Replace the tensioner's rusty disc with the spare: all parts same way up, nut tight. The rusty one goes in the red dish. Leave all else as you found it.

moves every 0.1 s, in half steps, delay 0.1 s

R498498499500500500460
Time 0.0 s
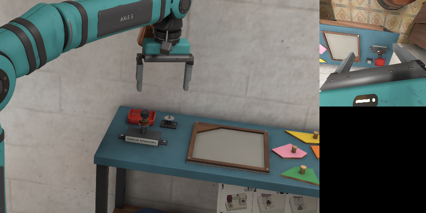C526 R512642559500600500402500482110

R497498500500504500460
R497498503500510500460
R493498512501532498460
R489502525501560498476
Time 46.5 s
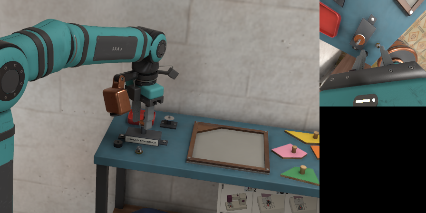C526 R500677575500600500564500423041

R504504539
R503538518
R499554504
R498556499
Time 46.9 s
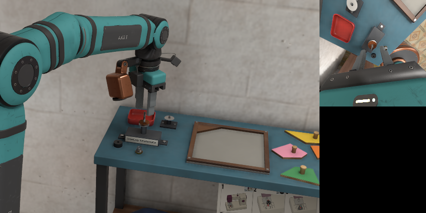C526 R502673586500600499561500421041

R498540499
R500524497
R500510497
hold
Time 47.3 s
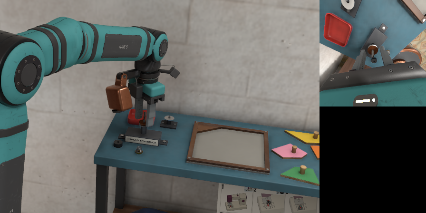C526 R502681586500600500561500421041

hold
hold
R498498499500500500460
hold
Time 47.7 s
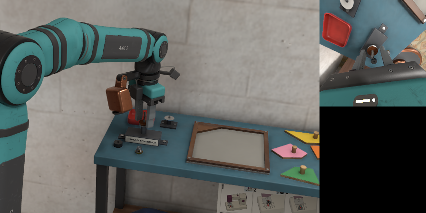C526 R502682586500600500561500421041

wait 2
R498496499
R498492499
R498482499
R498462496
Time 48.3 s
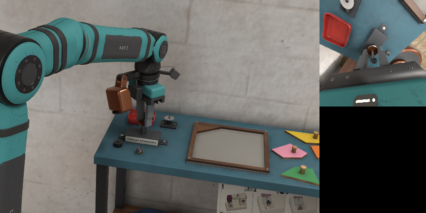C526 R502682586500600500561500421028

R498444496
R498432496
R499434502
R498450512
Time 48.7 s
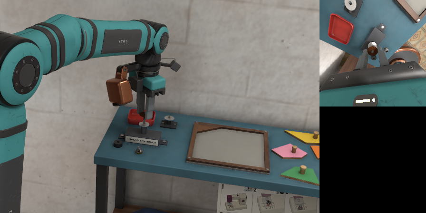C526 R502674586500600500561500421028

R497472526
R492500556500502500500
R492524585500504500500
R489552610
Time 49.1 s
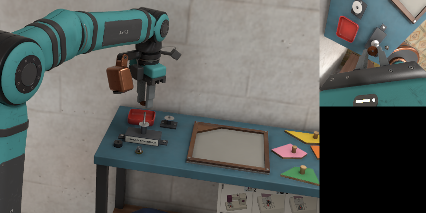C526 R502668588500600500561500421028

R488574618503504500500
R488582605503504500500
R490574583503504500500
R493552552
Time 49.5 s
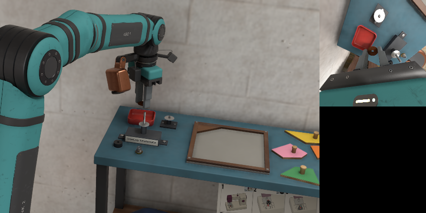C526 R500679609500600499559499419028

R495530527
R496512507
R498502499
hold
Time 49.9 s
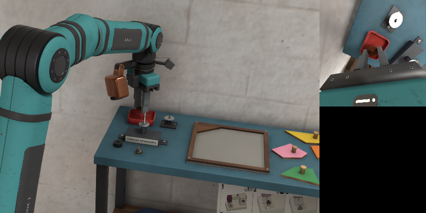C526 R499687616500600500558500418028

hold
R504502495
R507508495
R507520495
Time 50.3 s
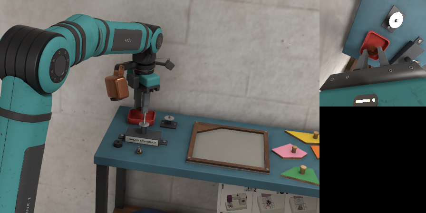C526 R500687616500600500558500419028

R503532497
R500536497
R500530497
R498518499
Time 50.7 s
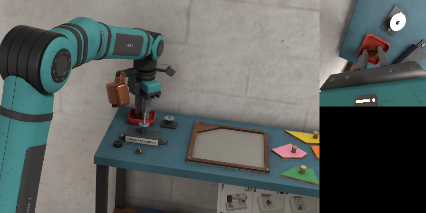C526 R500693615500600500558500419028

R498508499
R498502499
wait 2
R498498499500500500510
R498498499500500500507
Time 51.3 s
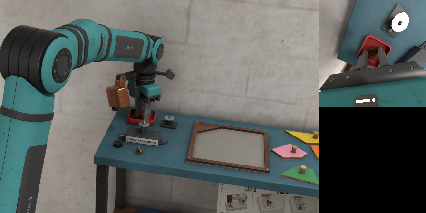C526 R501695616500600500558500418028

hold
hold
R498494496
R498488496
R500474497
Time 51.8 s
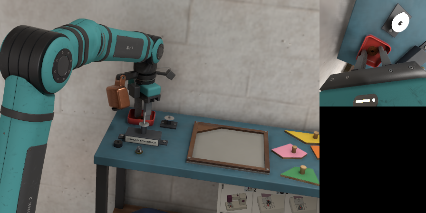C526 R501695616500600500558500418035

R498456499
R505448497
R518450494500498500500
R541464488500496500506
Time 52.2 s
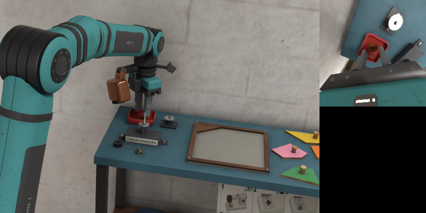C526 R501688615500600500558500419035

R568480484500492500500
R585490480500490500500
R592496478501488498500
R576498480501490498500
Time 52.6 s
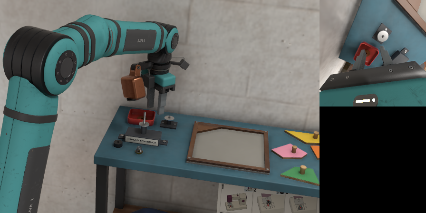C526 R512685613499600500562500421041

R551496485
R526496491
hold
hold
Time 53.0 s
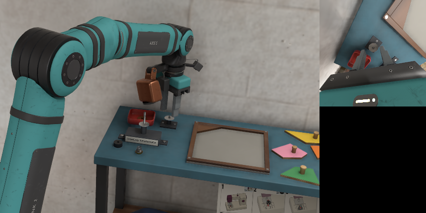C526 R521685611500600500565500424041

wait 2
R498502499
R500508497
R500520497
R500526497
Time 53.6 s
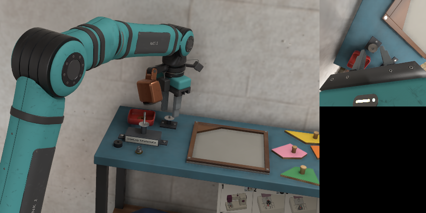C526 R521685611500600500564500423041

R497524497
R498514499
hold
hold
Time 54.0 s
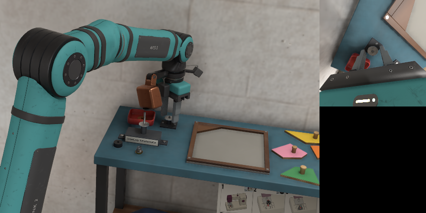C526 R521690611500600500564500423041

R498498499500500500460
hold
hold
hold
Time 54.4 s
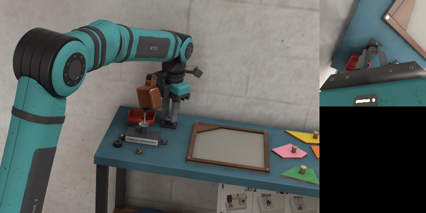C526 R521690611500600500564500423029

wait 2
R498490496
R498482496
R498456496
R495434493
R484412482
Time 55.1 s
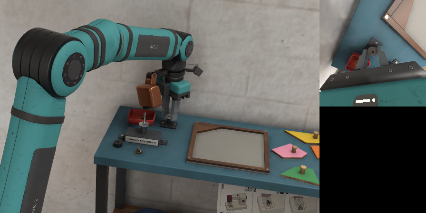C526 R521688611500600500564500423028

R470408462
R449420434
R431442411
R421468398
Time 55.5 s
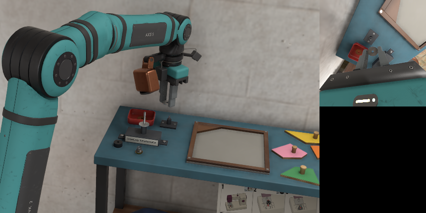C526 R517674606500600500564500423028

R421486401
R439496420
R457498446
R477498471
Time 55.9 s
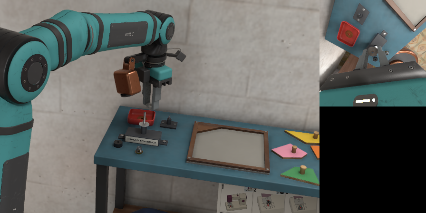C526 R505670589501600501564500423028

hold
R497498495
hold
hold
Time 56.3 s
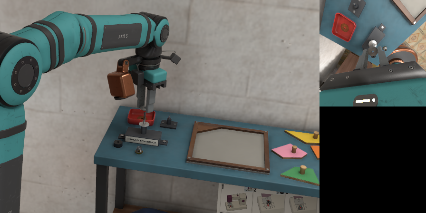C526 R502670586500600500564500423028

R500498497
R498500499
R498506499
R498512499
R500518497
R500524497
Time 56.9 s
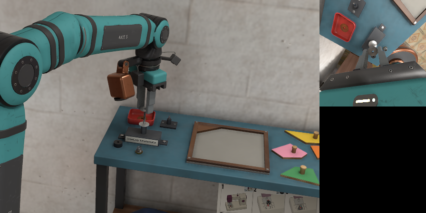C526 R502672586500600500564500423028

R498532499
R498538499
R498538499
R500532497
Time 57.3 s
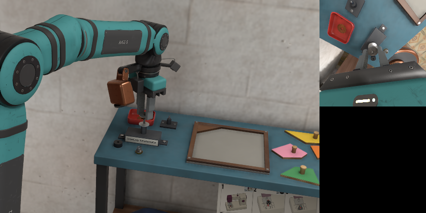C526 R502677586500600500564500423028

R500522497
hold
R498502499
hold
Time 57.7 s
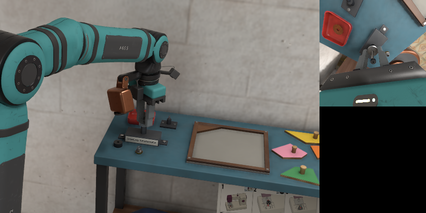C526 R502682586500600500564500423028

hold
R498498499500500500511
R498496499
R498490499
R497480497
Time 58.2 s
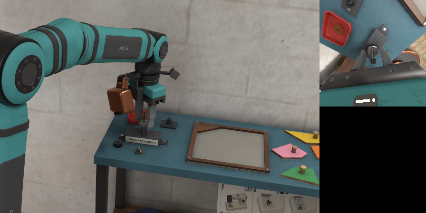C526 R502682586500600500564500423039

R497462497
R498444496
R498434493
R497440485500500500493
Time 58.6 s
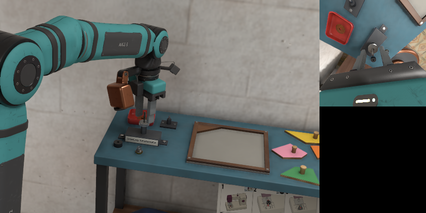C526 R502677586500600500564500423039

R494472464
R492508438
R487548419
R486572413
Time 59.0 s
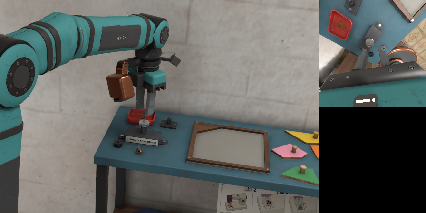C526 R502671581500600500564500423032

R490582431
R494576454
R495556478
R498534490
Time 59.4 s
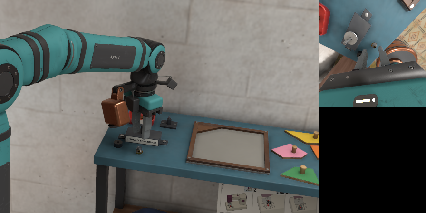C526 R500684569500600500564500423032

hold
hold
hold
R498500499
R498506499
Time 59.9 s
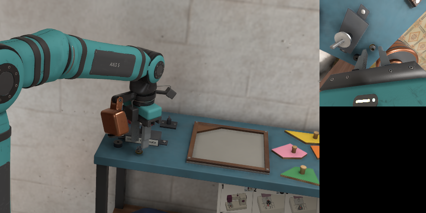C526 R500689568500600500564500423032

R498516499
R498526499
R497530497
R497528497
